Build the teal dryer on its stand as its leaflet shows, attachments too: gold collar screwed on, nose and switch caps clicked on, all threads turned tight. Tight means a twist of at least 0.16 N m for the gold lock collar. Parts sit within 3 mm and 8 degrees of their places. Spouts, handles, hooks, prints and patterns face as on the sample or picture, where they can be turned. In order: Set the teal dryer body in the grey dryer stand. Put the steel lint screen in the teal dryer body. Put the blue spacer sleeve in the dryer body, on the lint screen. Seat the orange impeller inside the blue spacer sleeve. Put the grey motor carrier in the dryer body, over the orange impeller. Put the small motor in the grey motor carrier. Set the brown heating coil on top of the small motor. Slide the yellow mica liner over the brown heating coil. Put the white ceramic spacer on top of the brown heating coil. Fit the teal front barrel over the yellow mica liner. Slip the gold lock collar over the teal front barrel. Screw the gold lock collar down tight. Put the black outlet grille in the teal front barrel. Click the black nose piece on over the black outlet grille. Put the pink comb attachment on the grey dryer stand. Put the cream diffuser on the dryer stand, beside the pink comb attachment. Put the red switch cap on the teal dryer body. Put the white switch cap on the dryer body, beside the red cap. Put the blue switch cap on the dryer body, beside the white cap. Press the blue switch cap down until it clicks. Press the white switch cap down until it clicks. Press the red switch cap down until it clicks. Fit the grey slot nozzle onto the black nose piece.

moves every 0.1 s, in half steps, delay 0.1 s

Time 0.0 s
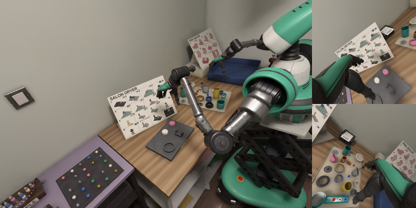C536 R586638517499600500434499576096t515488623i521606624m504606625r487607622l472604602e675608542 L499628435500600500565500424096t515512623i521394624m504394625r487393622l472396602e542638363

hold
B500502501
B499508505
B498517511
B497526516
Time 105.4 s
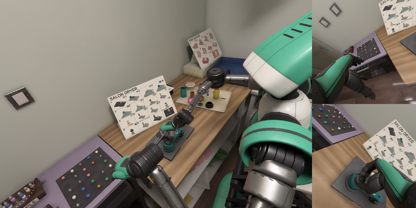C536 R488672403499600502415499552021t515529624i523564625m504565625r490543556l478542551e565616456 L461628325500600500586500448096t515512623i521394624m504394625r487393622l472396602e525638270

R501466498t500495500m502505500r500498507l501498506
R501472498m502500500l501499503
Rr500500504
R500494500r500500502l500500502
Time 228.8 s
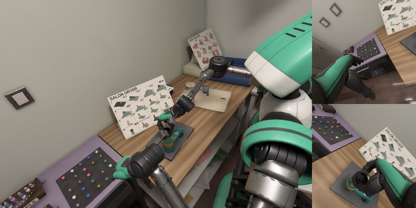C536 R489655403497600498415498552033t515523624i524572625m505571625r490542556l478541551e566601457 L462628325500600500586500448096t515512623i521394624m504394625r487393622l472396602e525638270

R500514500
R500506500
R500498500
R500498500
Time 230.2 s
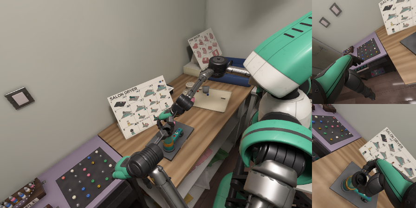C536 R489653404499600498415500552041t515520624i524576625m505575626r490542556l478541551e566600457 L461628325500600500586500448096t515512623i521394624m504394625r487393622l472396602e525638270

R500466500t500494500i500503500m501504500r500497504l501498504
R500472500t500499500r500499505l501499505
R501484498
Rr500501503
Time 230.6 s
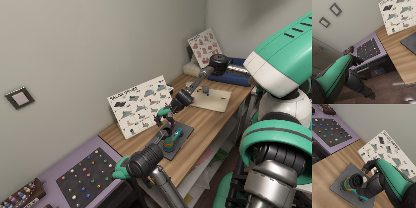C536 R489647404499600498415500552053t515513624i524581625m506581626r490539561l479539556e567598457 L461628325500600500586500448096t515512623i521394624m504394625r487393622l472396602e525638270

Rr500500502l500500502
Rr500500502
R501500502t500498500i500502500m500503500
R506500514t500496500i500504500m500504500
R512498529e517494522
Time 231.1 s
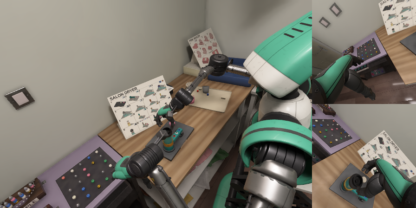C536 R489646404499600498415500552054t515513624i524581625m506582626r490540566l479539559e567597458 L461628325500600500586500448096t515512623i521394624m504394625r487393622l472396602e525638270

R523502550e532492539
R534504570500502500500
R540506585500504500500
R543510594501504498500
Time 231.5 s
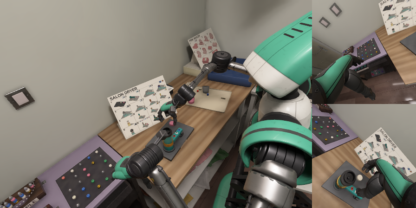C536 R494647416498600498415500553059t515510624i524584625m506584626r490540566l479539559e577597469 L461628325500600501586500448096t515512623i521394624m504394625r487393622l472396602e525638270

R543510596
R543512594501502498500e575504551
R543512594500504500500e578504546
R543510594500504500500e580508540
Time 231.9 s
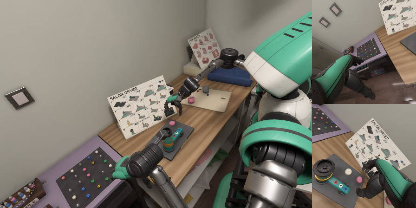C536 R503649434499600499416500555059t515510624i524584625m506584626r490540566l479539559e589599478 L461628325500600501586500448096t515512623i521394624m504394625r487393622l472396602e525638270

R543512594e582512534
R543512596502504499500e579512528
R543514594e577510521
R543514594
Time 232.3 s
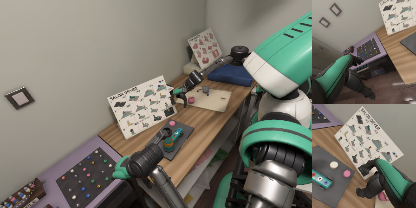C536 R513652458499600499418500557059t515510624i524584625m506584626r490540566l479539559e611602487 L461628325500600501586500448096t515512623i521394624m504394625r487393622l472396602e525638270

R543514594500504500500
R543514594
R543514594
R543516594502504499500
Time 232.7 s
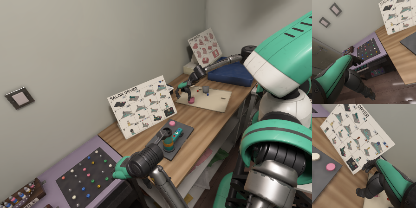C536 R521655475499600499419500559060t515510624i524584625m506584626r490540566l479539559e624604488 L461628325500600501586500448096t515512623i521394624m504394625r487393622l472396602e525638270

R541516593
R541520593500504500500
R542526592500504500500
R539532587
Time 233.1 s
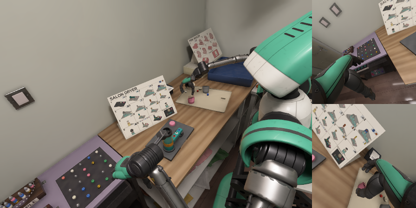C536 R532659498499600500421500561060t515510624i524584625m506584626r490540566l479539559e639608487 L461628325500600501586500448096t515512623i521394624m504394625r487393622l472396602e525638270

R532540570502502501500
R523544550
R512540529
R505530510
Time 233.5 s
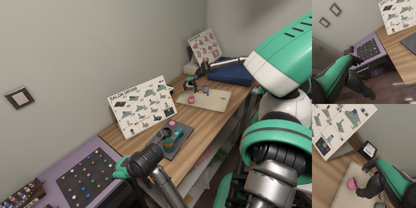C536 R538668512499600500421499562060t515510624i524584625m506584626r490540566l479539559e642610486 L461628325500600500586500448096t515512623i521394624m504394625r487393622l472396602e525638270

hold
R501504498
Re498492501
hold
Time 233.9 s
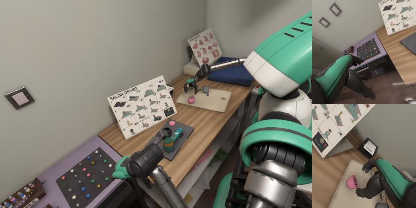C536 R538671513499600500421499562060t515510624i524584625m506584626r490540566l479539559e642610486 L461628325500600500586500448096t515512623i521394624m504394625r487393622l472396602e525638270

hold
hold
R501514498
R501530498500502500500
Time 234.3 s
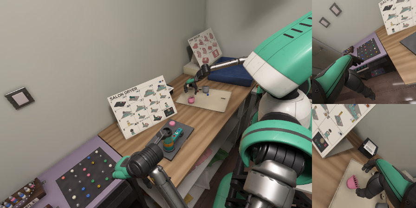C536 R538671513499600500421499562060t515510624i524584625m506584626r490540566l479539559e642609487 L461628325500600500586500448096t515512623i521394624m504394625r487393622l472396602e525638270

R501544498
R502552501
R502556501
R500552500
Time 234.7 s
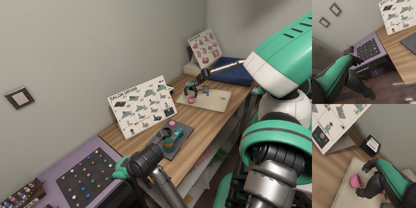C536 R538682512499600500422499562060t515510624i524584625m506584626r490540566l479539559e640611487 L461628325500600500586500448096t515512623i521394624m504394625r487393622l472396602e525638270

R500540500
R502528501500500500500
R501514498
hold
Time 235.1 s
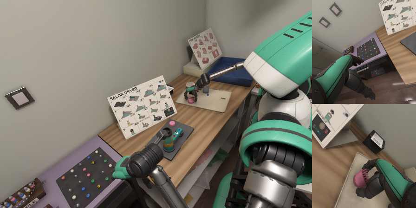C536 R538690512499600500422499562060t515510624i524584625m506584626r490540566l479539559e638613487 L461628325500600500586500448096t515512623i521394624m504394625r487393622l472396602e525638270

hold
hold
R500500500t500506500i500495500m500495500
R499502502
Ri500495500m500495500
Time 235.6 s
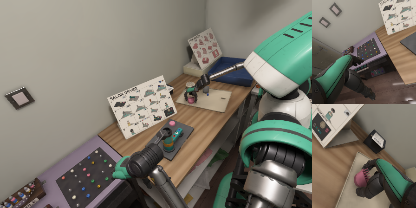C536 R538690512499600500422499562052t515513624i524581625m506581626r490540566l479539559e638613487 L461628325500600500586500448096t515512623i521394624m504394625r487393622l472396602e525638270

Rt500504500i500495500m500494500
Rt500504500i500495500m500494500
Ri500495500m500494500
Rt500499500i500495500m500500499
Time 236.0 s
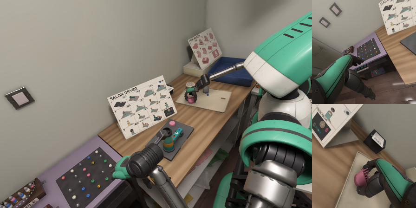C536 R538690513499600500422499562045t515515624i524576626m506576626r490540566l479539559e638613487 L461628325500600500586500448096t515512623i521394624m504394625r487393622l472396602e525638270

Rt501506499i499498499m500497498
Rt501513498i499496499m500494498r500500497l500501498
Rt502520497i499494499m500491498l501500497
Rt501518497i499492499r500500497
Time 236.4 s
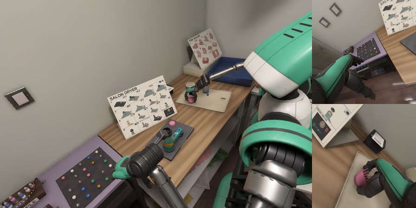C536 R538690513499600500422499562043t515517624i524575625m506575625r490540564l479539558e638613487 L461628325500600500586500448096t515512623i521394624m504394625r487393622l472396602e525638270

Rt501518497i499491499m500490498r500500497l501501497
Rr500500497l501501497
R501488498
R501474498r500500497l500500498
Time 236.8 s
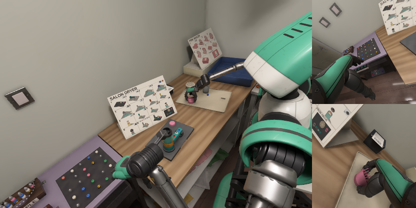C536 R538690512499600500422499562043t515517624i524575625m506575625r490540561l479540555e638613487 L461628325500600500586500448096t515512623i521394624m504394625r487393622l472396602e525638270

R495458490500496500500
R484448477500490500500r500501497l500500498
R467448455500482500500
R453456432500474500500e478486504
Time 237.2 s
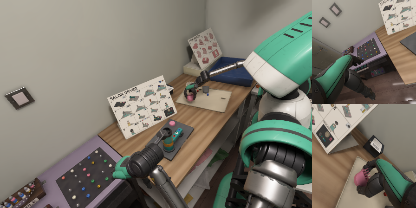C536 R535680507499600500417499556043t515517624i524575625m506575625r491541557l479540552e638611487 L461628325500600500586500448096t515512623i521394624m504394625r487393622l472396602e525638270

R445468419500470500500t500518497r499501499l500501499e461488505
R442476412498468499500e453492505
R441484412498468499500e449496504
R439484411500468500500r500502499l500501499e443496502
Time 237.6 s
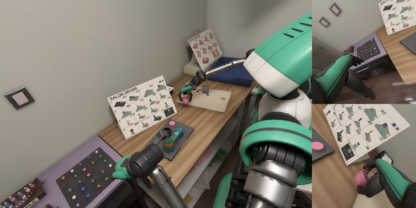C536 R524674491500600500408500538043t515517624i524575625m507575625r490541557l479541552e632609488 L461628325500600500586500448096t515512623i521394624m504394625r487393622l472396602e525638270

R441486412500468500500e440496499
R441490412500468500500e437498496
R441492412499468502500e429498492
R441496412499470502500
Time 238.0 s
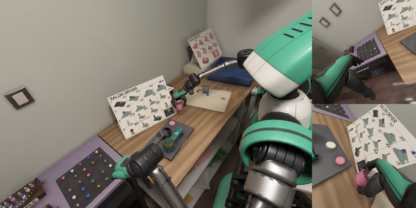C536 R510672472500600500401500515043t514517624i524575625m507575625r490543556l478542551e618609488 L461628325500600500586500448096t515512623i521394624m504394625r487393622l472396602e525638270

R442504414500470500500
R448514422500472500500
R463528443499480502500
R477538466499490502500
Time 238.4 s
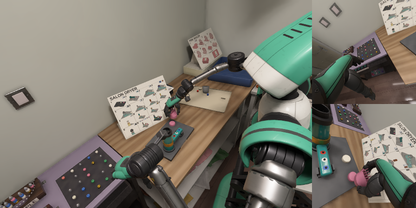C536 R498675453500600501400500493043t514517624i524575625m507575625r490543556l478542551e601611484 L461628325500600500586500448096t515512623i521394624m504394625r487393622l472396602e524639270

R490538485
R499528498e493506496
R502516501
hold
